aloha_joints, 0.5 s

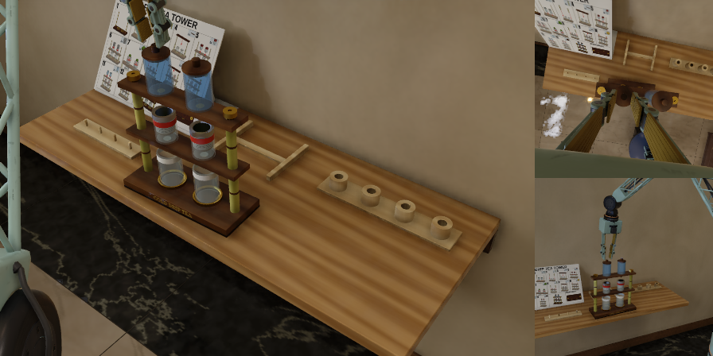R joints -22 31 97 -8 44 39, 802 273 419, 17 -4 -98, -21 -98 0, 37. Torso joints 162. Base. Camera -164 -387 957, 72 30 -63, 39 -92 0
[-0.380, 0.534, 1.699, -0.140, 0.766, 0.683, 0.21, 0.162, 0.000, 0.000, 0.000]

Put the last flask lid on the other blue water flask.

[-0.429, 0.415, 1.750, -0.138, 0.846, 0.721, 0.59, 0.162, 0.000, 0.000, 0.000]
